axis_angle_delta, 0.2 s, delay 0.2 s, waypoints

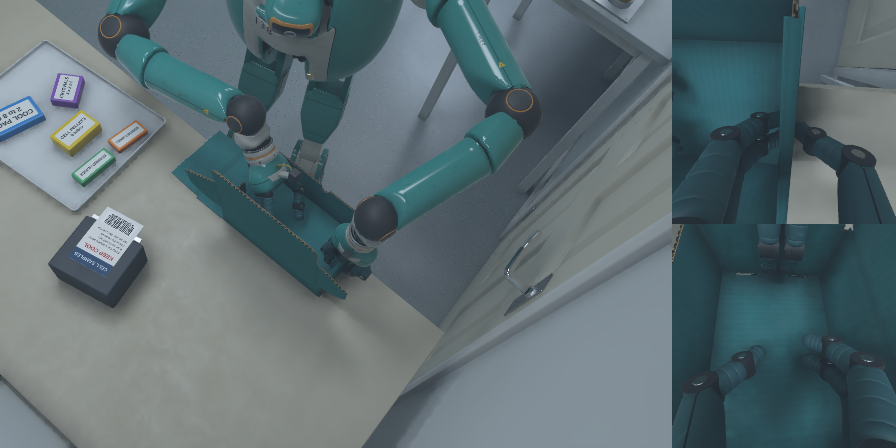R 483 158 887, 32 57 -76, 93 -32 15, 37, tips 0 -28 146, 12 26 147, -12 26 147. L 522 281 882, -3 -9 -100, 32 94 -9, 3, tips 0 16 144, 12 -4 145, -12 -4 145. Base. Camera 992 248 1963, -45 0 -89, -34 93 17

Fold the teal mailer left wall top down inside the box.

right position: 0.1 0.4 -1.9; rotation: 0.70 -0.71 -0.09 0.2; gripper: 3.8; thumb: 0.0 0.0 0.0; index: 0.0 0.1 0.0; middle: 0.0 0.0 0.0
left position: 0.0 0.1 0.0; gripper: 0.0; thumb: 0.0 -1.9 -0.9; index: 0.0 1.5 -0.7; middle: 0.0 1.4 -0.7
base: 0.0 0.0 0.0
